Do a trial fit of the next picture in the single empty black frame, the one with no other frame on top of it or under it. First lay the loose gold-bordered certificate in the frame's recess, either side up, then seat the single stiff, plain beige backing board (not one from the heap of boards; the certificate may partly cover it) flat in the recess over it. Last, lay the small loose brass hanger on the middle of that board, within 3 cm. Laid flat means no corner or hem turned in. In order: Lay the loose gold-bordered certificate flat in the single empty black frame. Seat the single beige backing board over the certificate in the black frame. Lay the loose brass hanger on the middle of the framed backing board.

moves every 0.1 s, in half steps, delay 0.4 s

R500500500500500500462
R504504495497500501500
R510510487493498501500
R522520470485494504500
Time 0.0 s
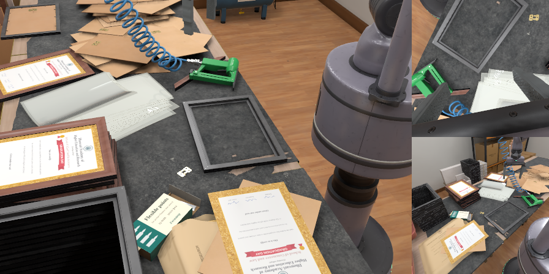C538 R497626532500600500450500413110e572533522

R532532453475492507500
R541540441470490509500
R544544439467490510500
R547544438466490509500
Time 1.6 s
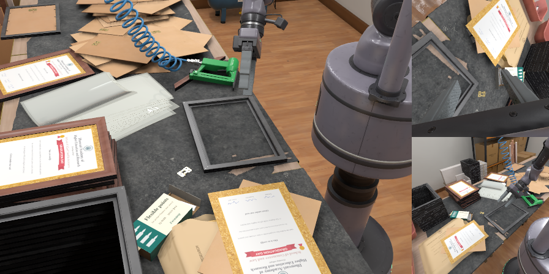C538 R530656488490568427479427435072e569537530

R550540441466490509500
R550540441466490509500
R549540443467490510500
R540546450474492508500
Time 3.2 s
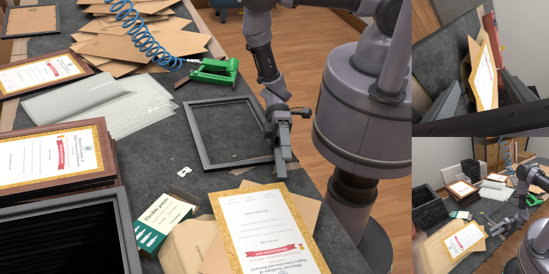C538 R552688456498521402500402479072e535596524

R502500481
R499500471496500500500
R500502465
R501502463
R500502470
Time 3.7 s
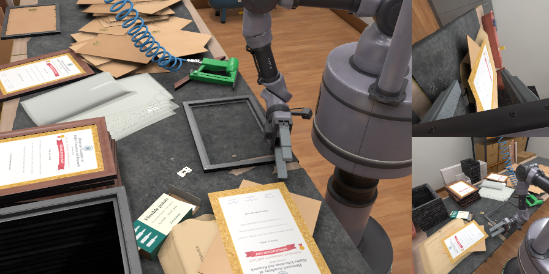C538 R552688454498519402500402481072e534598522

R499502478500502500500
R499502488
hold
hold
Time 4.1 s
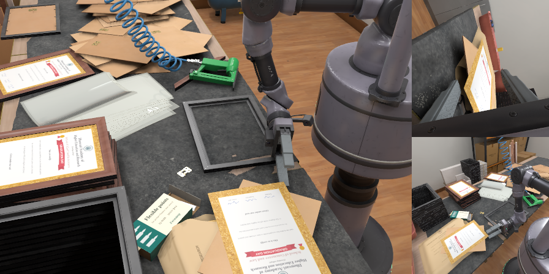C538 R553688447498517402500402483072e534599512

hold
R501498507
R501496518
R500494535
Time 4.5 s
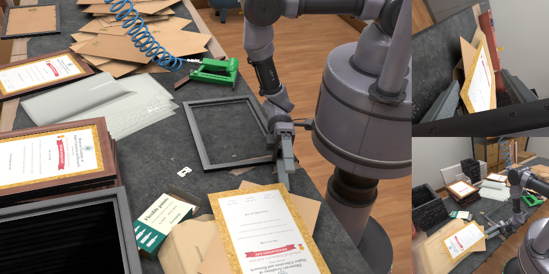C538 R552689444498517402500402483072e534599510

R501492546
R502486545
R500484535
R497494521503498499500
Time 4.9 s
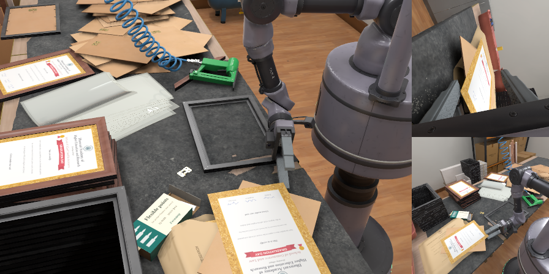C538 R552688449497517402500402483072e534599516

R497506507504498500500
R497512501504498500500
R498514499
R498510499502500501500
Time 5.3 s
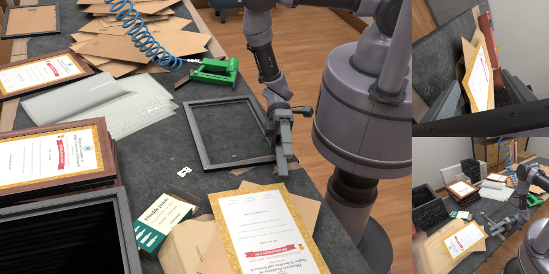C538 R552685456497518402499402482072e535596525

hold
hold
hold
R501500494
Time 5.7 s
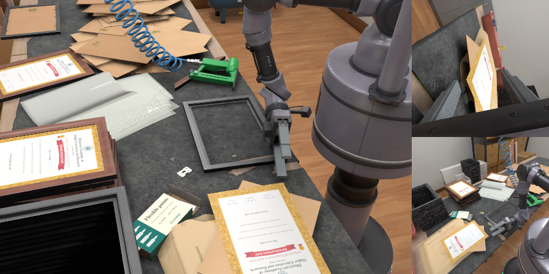C538 R552688456498520402500402480072e535596525

R502502486
R501502477
R498502469
R498504464
R500504465
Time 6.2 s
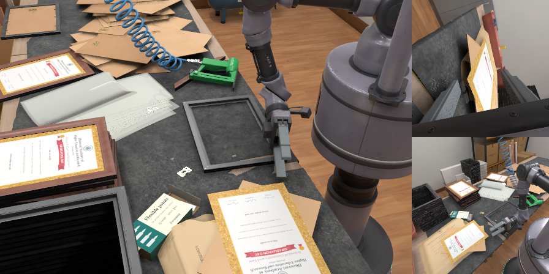C538 R552688455498521402500402479072e535597523

R501502472
R499502482
R500502491
hold
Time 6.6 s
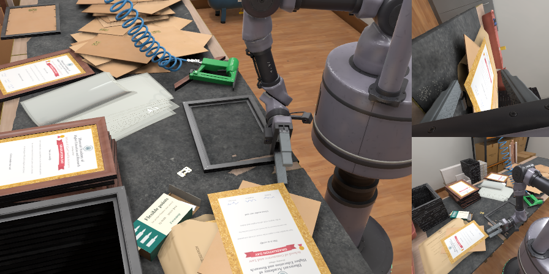C538 R552689448498521402500402479072e534597514

hold
hold
R500498500500500500460
R499496502503500499460
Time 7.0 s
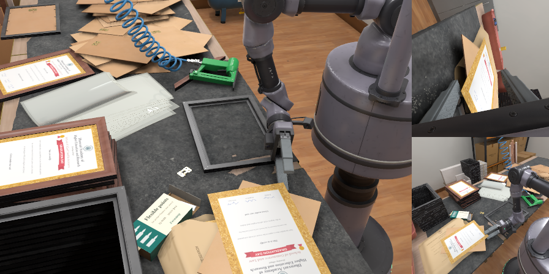C538 R552689445498521402500402479072e534598510

R499494502504500500460
R499492502504500500500
R500490500504500500460
R500490500504500500464
R502494501
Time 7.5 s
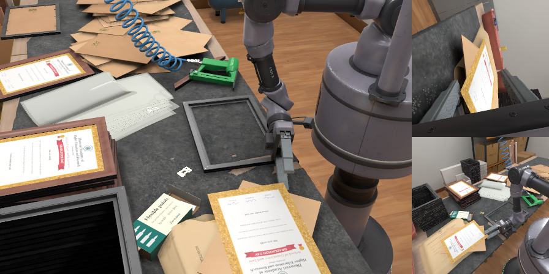C538 R552689445498522402499402478069e535596511

R499496502502500501500
hold
R500498500
hold
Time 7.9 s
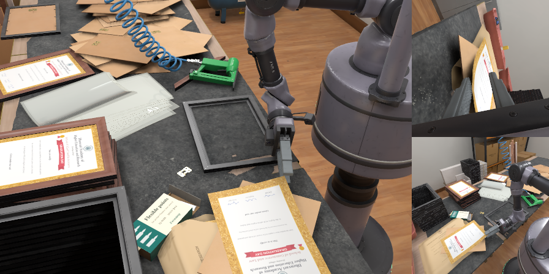C538 R552687445498525403499403475032e535592510

hold
hold
hold
R499498508
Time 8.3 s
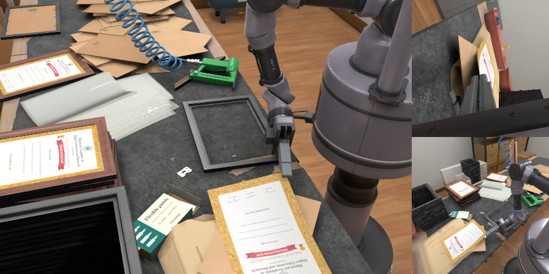C538 R552686445498526403500403474002e535591510

R498492519
R496486535503500499500
R494480550
R491476566503500499500
R490474578503500499500
R488480587503498499500
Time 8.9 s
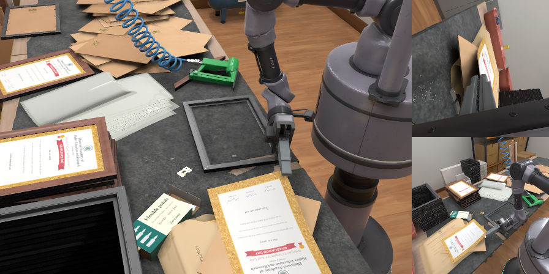C538 R552685448498526403500403474002e535589515

R489488591504498500500
R489498596
R489504600504500500500
R488508602504500500500
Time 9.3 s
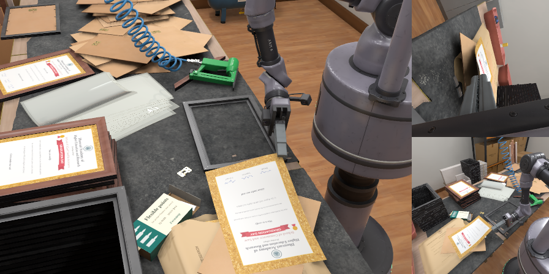C538 R550680463497528404499404472002e539581534

R488508602504498500500
R488508602504498500500
R488510602504500500500
R488510602504500500500
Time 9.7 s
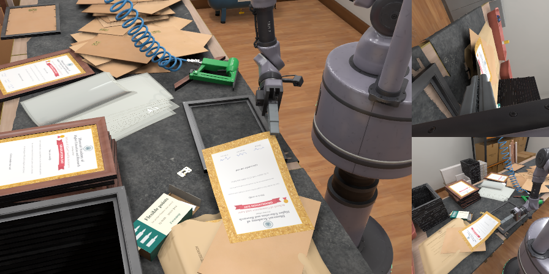C538 R547679485497530405499405470002e547579553

R487510599504500500500
R487510595505500498500
R488510588
R490514578
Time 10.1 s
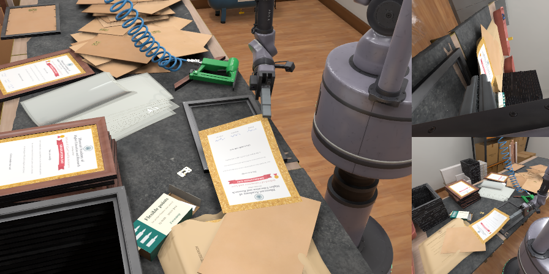C538 R544681507497533406499405467002e555580567

R490516568502500501500
R487518560
R488518553
R489518545
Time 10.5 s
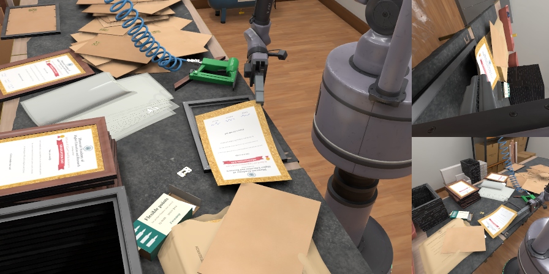C538 R542683527497535406499406465002e561584575

R492514538
R493510525
R495506515
R499504508
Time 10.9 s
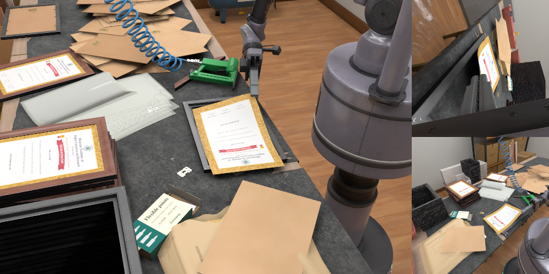C538 R539687541497535406499406465002e564591579

hold
hold
hold
hold
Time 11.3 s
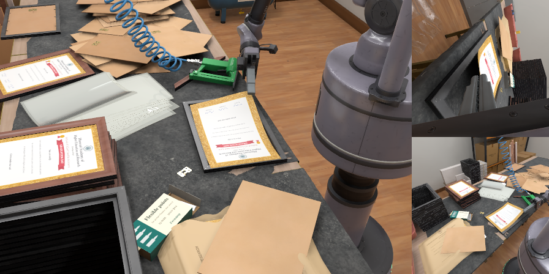C538 R538689544497535406499406465002e564594581

R498500504
R499500508
R499500513
R497500516
R496500514
R498500510
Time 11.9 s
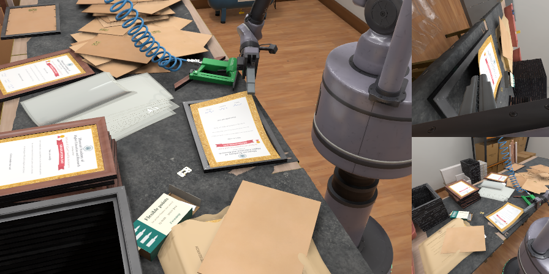C538 R538689545497535407499406465002e565594581

hold
hold
hold
R500504500503500499510
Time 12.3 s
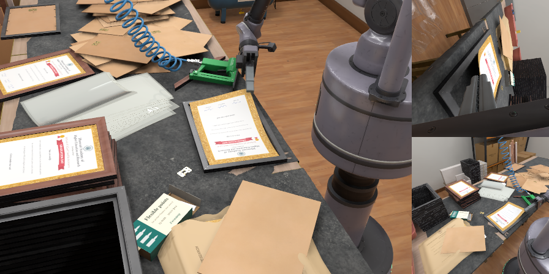C538 R538689548497535407499406465002e565596582

R500506500504500500500
R499510502506500501500
R499512502506500501500
R501512503507500499500
R501512503507500499500
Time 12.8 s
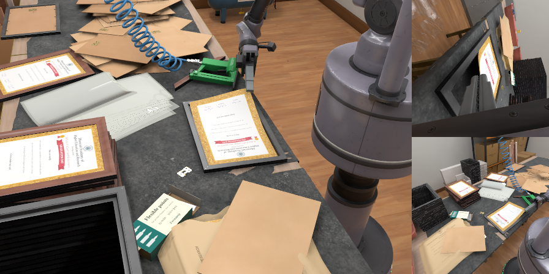C538 R538689549497536407499407464002e565595581

R499512506506500501500
R499510513506500501500
R500504524
R503496534
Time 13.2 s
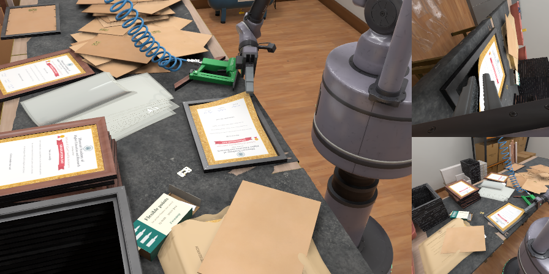C538 R538692549497541409498409459012e565595581

R503480534
R501464527
R500456515
R501460507
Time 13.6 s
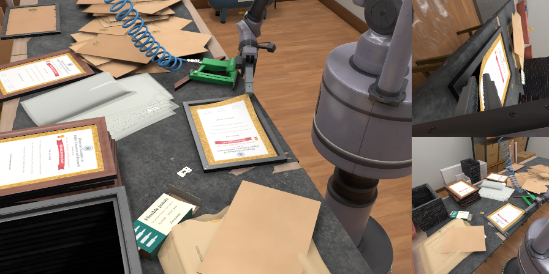C538 R538693553497544410499410456012e566595582

R501476503
hold
hold
hold
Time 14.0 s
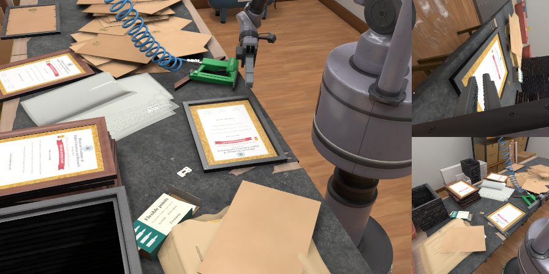C538 R538685558497544410499410456012e568589583

R501498487498500499540
R503496469498500499540
R508494442496502500540
R511492420494502499540
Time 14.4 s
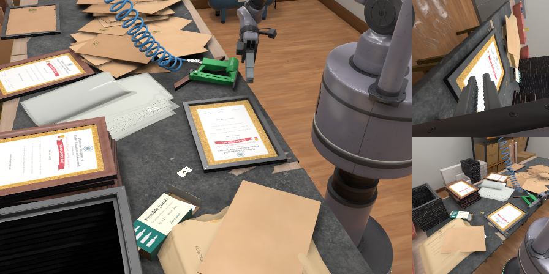C538 R538684558497544410499410456012e568589583

R513490405492502499540
R514490399492502499500
R514490397491504500500
R514490397491504500500
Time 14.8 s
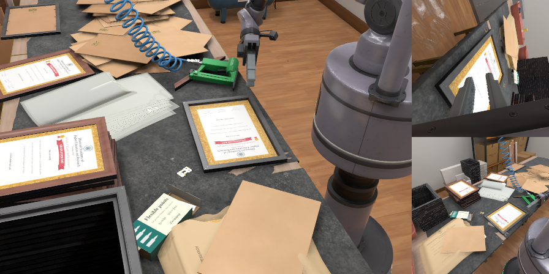C538 R539683549496542409498409458043e566584580

R515490395491502500500
R515490395492502499500
R514488397492502499500
R514488397491504500500
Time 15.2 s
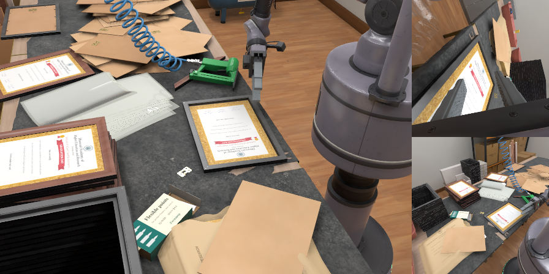C538 R542681527494536407497407464070e561579573

R514490397491504500500
R514490397492504499500
R514490397489504500500
R514490397489504500500
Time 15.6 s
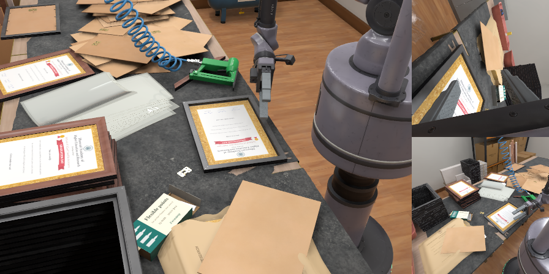C538 R545678504493531405496405469072e554578564

R514490397491504500500
R514490397491504500500
R515494402492502499500
R511500409492502499500
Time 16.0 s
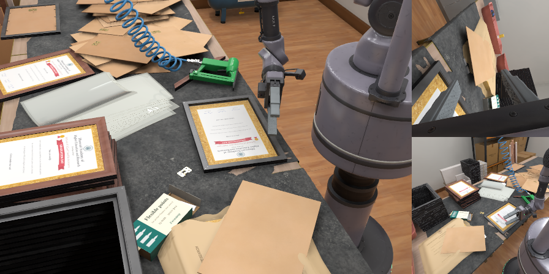C538 R549676479491524403494403477072e544581549

R507518424493504501500
R503536443
R500550461
R499554473
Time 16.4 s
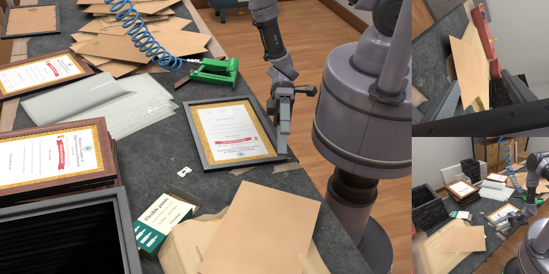C538 R552675460490519402493402481072e537586527

R496544483
R498526490
R500512496
hold
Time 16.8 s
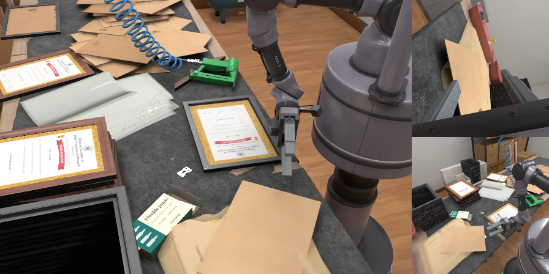C538 R553683448489517402494401484072e534598514

hold
hold
R499502493
R497502486
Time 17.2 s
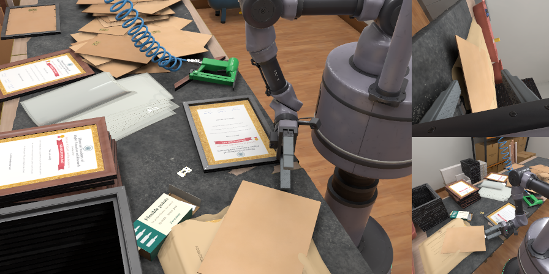C538 R552688446488517402494401484072e534601512

R497502477
R496502470
R496502465
R496502465
R496502474
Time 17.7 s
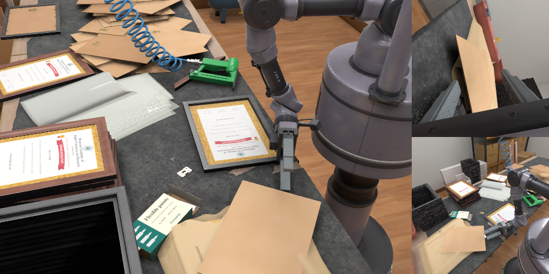C538 R552688444488517402494402484072e534601508

R496502483
R500500491
hold
hold
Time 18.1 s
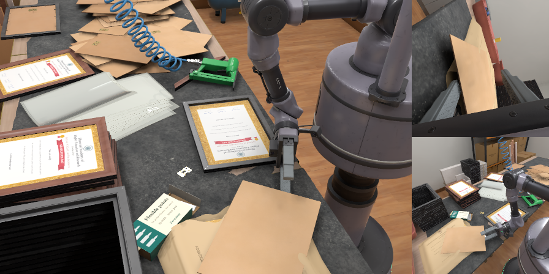C538 R551689437488517402494402484072e536601498

hold
R500498500500500500460
R499496502500500500460
R499494502500500500460
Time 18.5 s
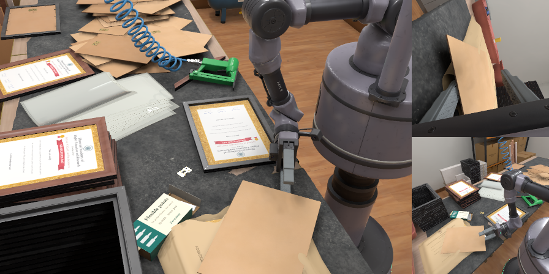C538 R551689435488517402494402484072e536601497

R500492500500500500460
R500490500500500500460
R500488500501500498468
R500488500
R500490500
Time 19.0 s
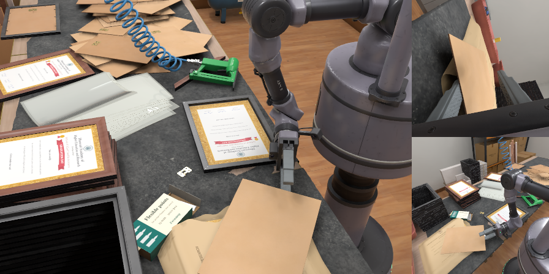C538 R551688435488517402494402484039e536600497

R500492500
R500496500
hold
hold
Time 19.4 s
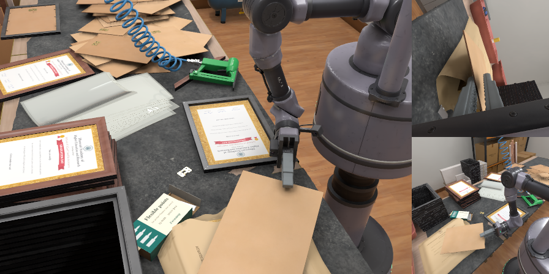C538 R551686435488517402493402483003e536597497

hold
R501498503
R500494504
R498486505503498499500
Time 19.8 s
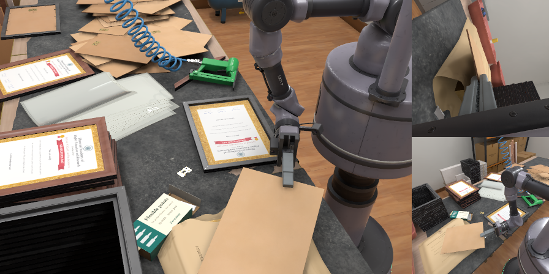C538 R551685435488517402493401484002e536597497

R498480510
R494474519503498499500
R492470529503496499500
R488466543503492499500
R485464555503490499500
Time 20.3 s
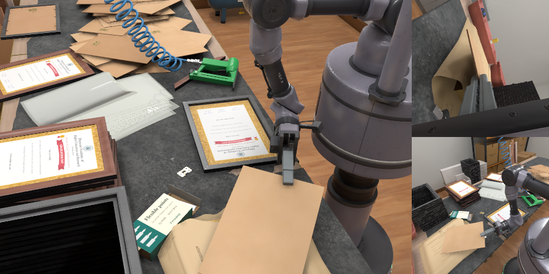C538 R551682436489518402493402482002e536593499

R480466566503490499500
R479468574504488500500
R476470579507488499500
R475472583507488499500
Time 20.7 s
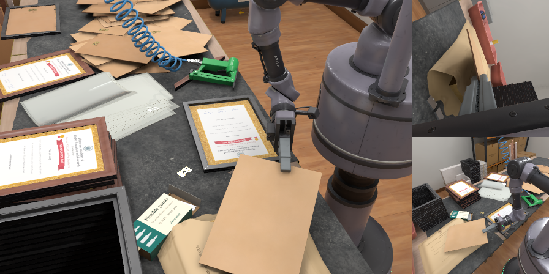C538 R549676444494522403492403479002e537581511

R474474585507486499500
R474476585507486499500
R472476584507486499500
R472476584507486499500
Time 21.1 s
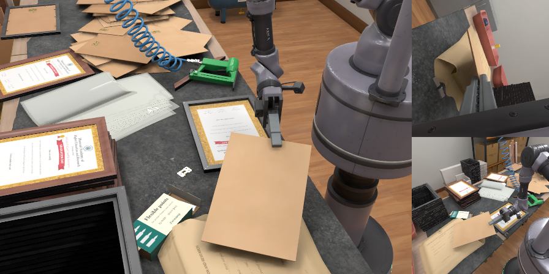C538 R544669460503527404493404473002e542570528

R473476586509486500500
R473478586509486500500
R473480586507484499500
R471482586507484499500
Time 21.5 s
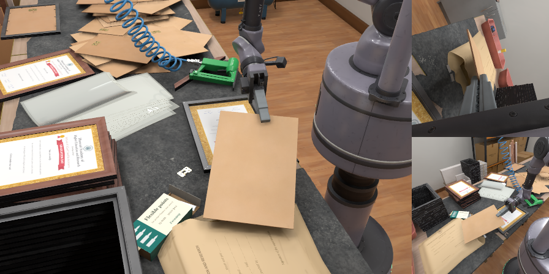C538 R538664479514533407495406466002e548563538

R471482586508484501500
R473484586508484501500
R476486585506484501500
R475490583506486501500
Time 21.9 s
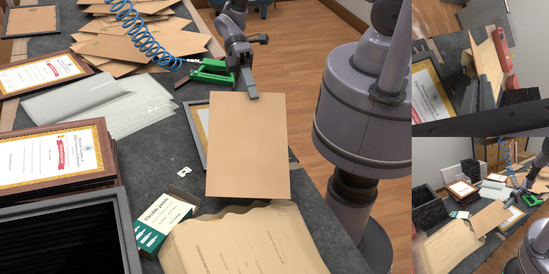C538 R532659498525540412499409459002e551562545

R474496578506486501500
R478502571504486500500
R482508560503488499500
R485512548502492501500
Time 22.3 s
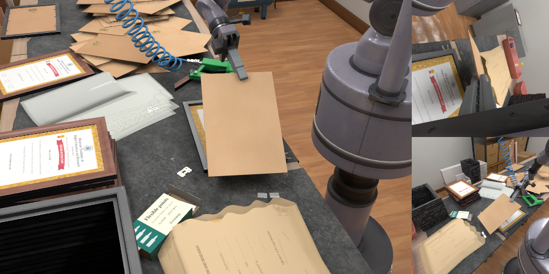C538 R527656517535545418505412453002e551567550

R490514533500494500500
R493514521
R494512513500498500500
R497508507
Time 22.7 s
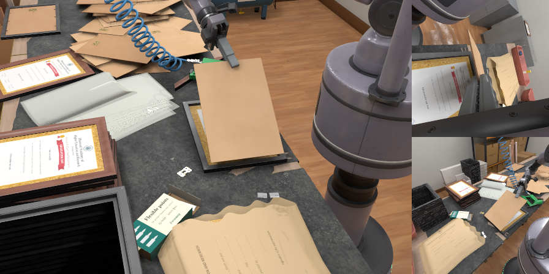C538 R522656532543549424509414450002e549576554

hold
hold
hold
R501502498497500501500
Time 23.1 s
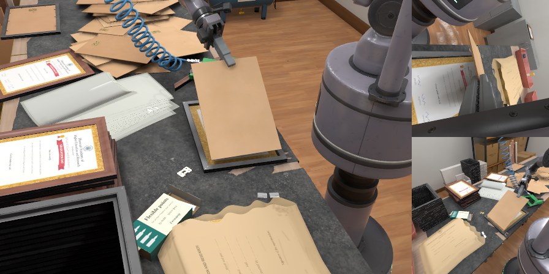C538 R521659537545549426510414449002e548580556

R502504496497502503500
R502504496
R502504496
R501506498
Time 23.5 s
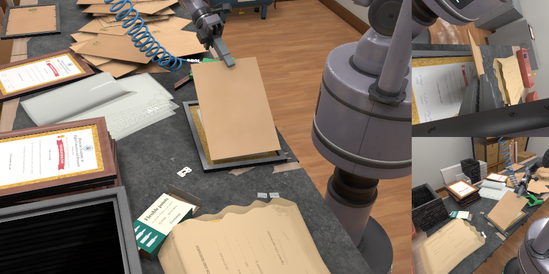C538 R521660536545549425511414450002e548581556

R500508500
R502510501
R501514498
R500514500
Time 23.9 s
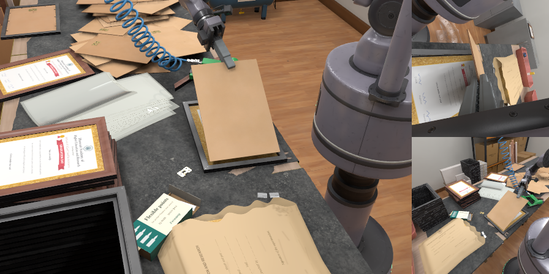C538 R521661536543549425511414450002e548581556

R500510500
R500508500
hold
hold
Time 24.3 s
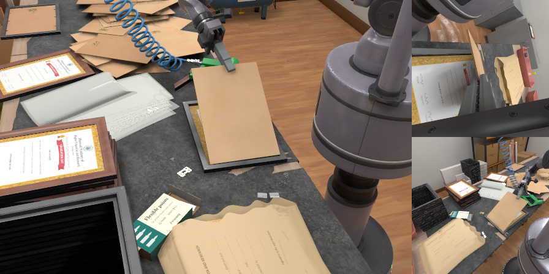C538 R521664536544549424511414451002e547583556

R500500500
hold
R500496500
R500492500
R497484501
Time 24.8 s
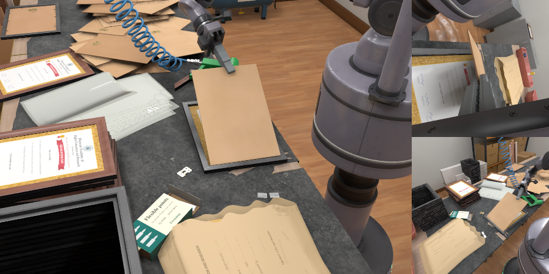C538 R521664536544548424511413451002e547584557

R497480501
R497482501
R497488501
R497494501
